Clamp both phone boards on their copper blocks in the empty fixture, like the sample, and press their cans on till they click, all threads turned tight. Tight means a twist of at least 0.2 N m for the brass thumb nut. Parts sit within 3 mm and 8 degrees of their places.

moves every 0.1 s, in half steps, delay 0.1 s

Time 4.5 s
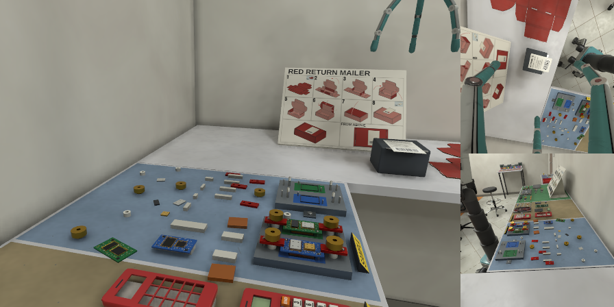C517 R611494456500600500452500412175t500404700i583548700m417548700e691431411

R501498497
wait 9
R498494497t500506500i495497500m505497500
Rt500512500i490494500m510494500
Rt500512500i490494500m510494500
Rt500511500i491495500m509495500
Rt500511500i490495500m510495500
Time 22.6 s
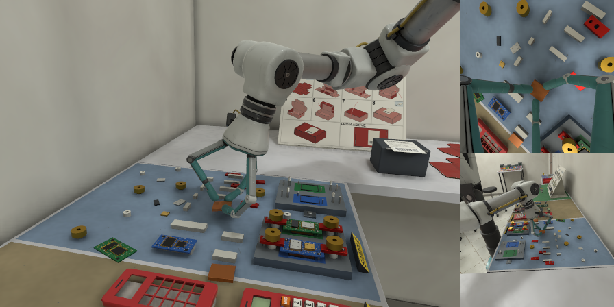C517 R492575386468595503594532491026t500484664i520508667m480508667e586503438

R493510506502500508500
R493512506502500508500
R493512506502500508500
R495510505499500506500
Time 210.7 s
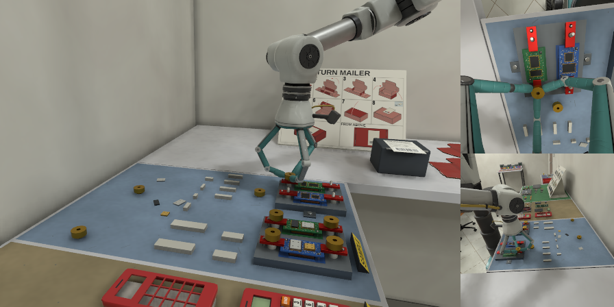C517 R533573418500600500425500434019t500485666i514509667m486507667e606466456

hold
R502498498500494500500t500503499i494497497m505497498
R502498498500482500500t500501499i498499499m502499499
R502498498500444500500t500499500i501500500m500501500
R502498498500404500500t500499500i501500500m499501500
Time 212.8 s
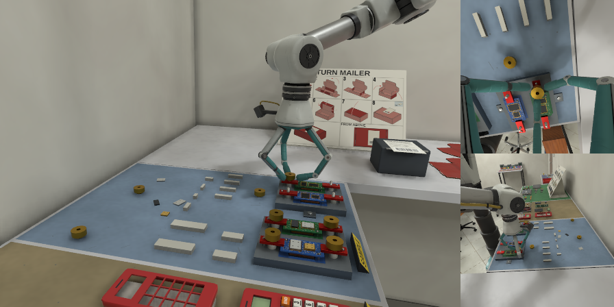C517 R533573417500600500576500565030t500479668i519511668m482510668e604464456

R502498500500354500500
R502498498500354500500
R502498498500354502500
R502498498500356502500
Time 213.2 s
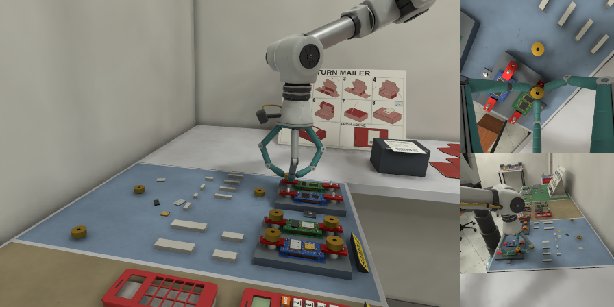C517 R533573417500600500503500600030t500479668i519511668m482510668e604464456

R502498498500356500500
R502498498500356500500
R502498498500354500500
R502498498500358500500t500503500i498498500m503499500
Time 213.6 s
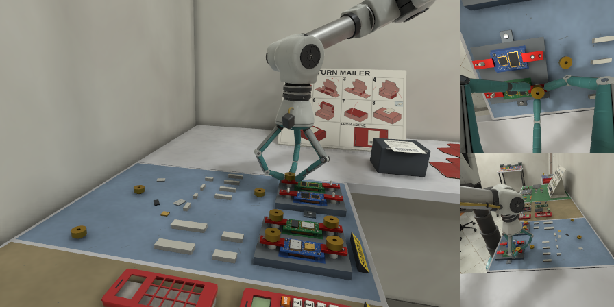C517 R533573417500600500422500562030t500479668i519511668m482510668e604463456

R502496498500382500500t500505500i496497500m504498500
R500496498500418500500t500505500i496497500m504498500
R500498498500472500500t500501499i498499499m501499499
R502498498500524500500t500503498i496498498m504498498
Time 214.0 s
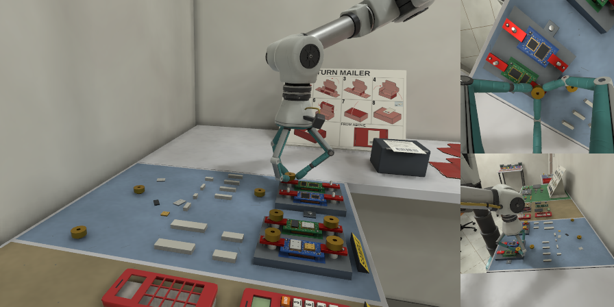C517 R533573417500600500400500507022t500483668i516509668m485509668e604463456

R502498498500574500500t500505496i494496496m506497496
R502498498500608500500t500504498i495497497m505497498
R502496498500626500500t500504498i494498497
R501496496500634500500
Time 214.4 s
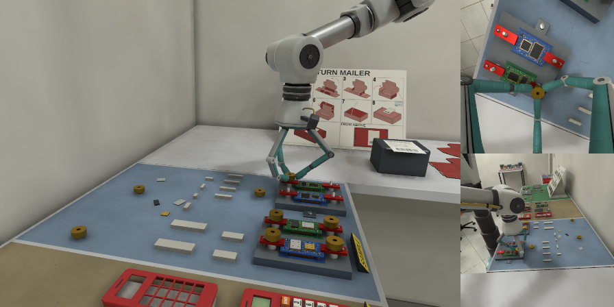C517 R533573417500600500410500543020t500484666i515508667m487508666e604464456

R501496496500636500500t500505498i494498497m504497498
R502496498500638500500i493497497m505497498
R502496498500638500500t500506498m506496497e500494500
R502498498500638500500i492496496
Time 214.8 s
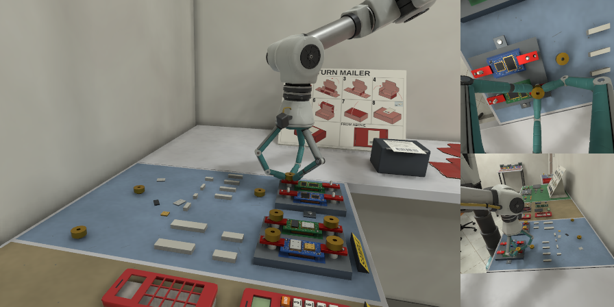C517 R533573417500600500466500594020t500484667i515508667m487508667e604464456

R500498498500638500500
R500498498500638500500
R500498498500636498500
R502498498500636498500
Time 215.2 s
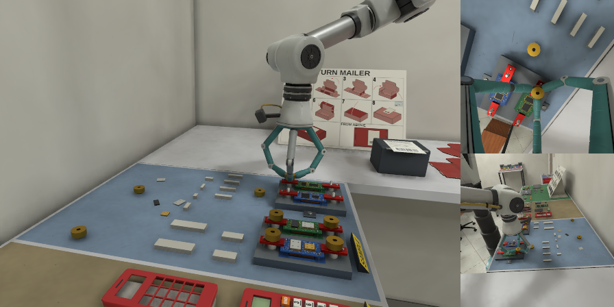C517 R533573417499600500533500594019t500484667i515508667m486508667e604464456

R502498498500638498500
R502496498500638500500
R502498500500638500500
R502498500500636500500t500505497i493497497
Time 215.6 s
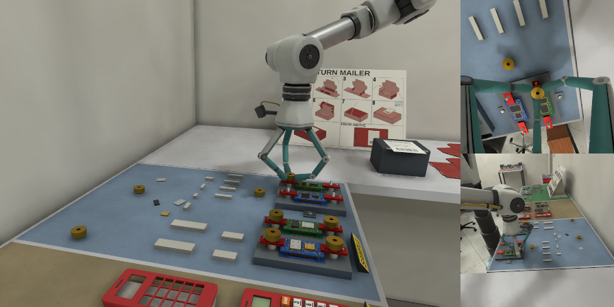C517 R533573417500600500594500534019t500484667i515508667m486507667e605465456

R502498500500638500500
R502498500502638500500
R502498500500638498500
R502498498500638500500
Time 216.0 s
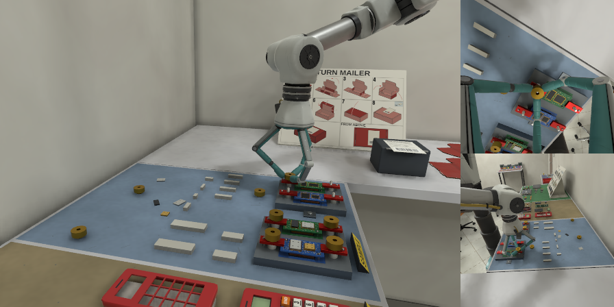C517 R533573417500600500594500467020t500484667i515508667m486507667e605465456

R502498498500638500500
R502498498500636500500e500496500
R502498498500636500500
R502498500500636500500
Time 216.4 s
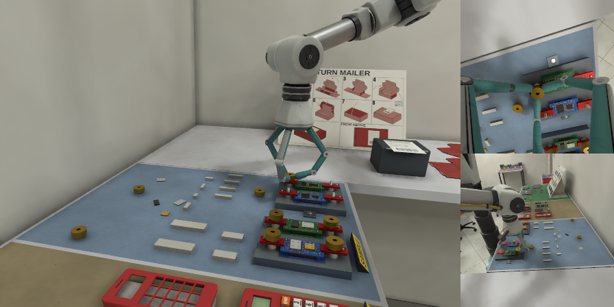C517 R533573417500600500543500410020t500484667i515508667m486508667e605466456

R503498497500638500500
R503498497500636498500
R502498498500628498500
R502498498500612500500
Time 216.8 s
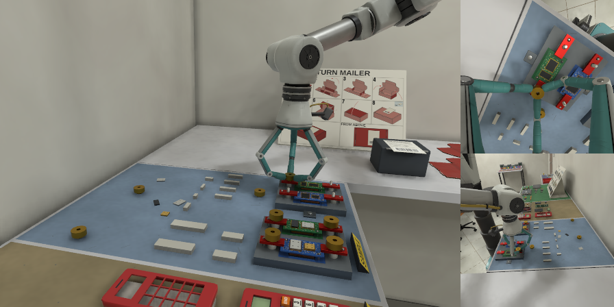C517 R533573418500600500468500405020t500484667i515508667m486508667e605466456

R502498498500576500500
R502496498500540500500
hold
hold
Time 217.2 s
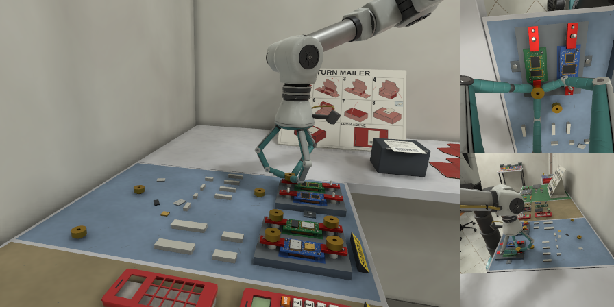C517 R533573418500600500426500433020t500484667i515508667m486508667e606466456

hold
hold
R502498498500496500500t500502499i496498498m504498498
R502498498500482500500t500499500i499500500m501500500
R502498498500444500500i501500500m499500500
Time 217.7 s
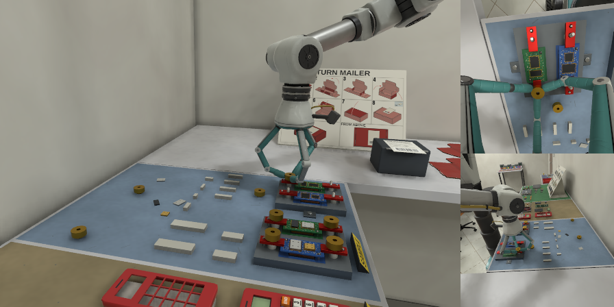C517 R533573418500600500426500433020t500484667i515508667m486508667e606466456

R502498498500404502500t500498500i502501500m498501500
R502498498500374502500t500498500i502501500m498502500
R501496496500360502500t500497500i502501500m498502500
R501496496500356502500i502501500m498502500
